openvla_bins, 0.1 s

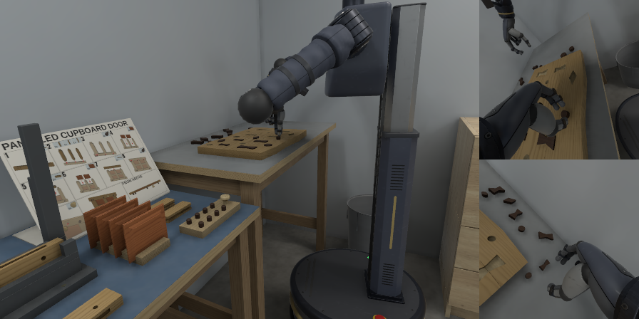R 114 -284 1582, 5 96 27, -95 -3 30, 50, tips 15 14 124, 23 80 125, 6 79 125, -10 40 66, -21 39 60. L 161 -113 1233, 5 95 32, -4 32 -95, 22, tips 15 -28 124, 24 -64 125, 6 -65 126, -10 -42 60, -22 -40 55. Base. Camera 1133, -5 -96 -27

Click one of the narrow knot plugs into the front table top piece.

128 128 128 128 128 128 134 128 128 128 128 128 128 128 128 128 128 128 128 128 128 128 128 124 121 117 128 129 58 128 128 128 128 127 128 128 128 128 128 128 128 128 128 128 128 128 128
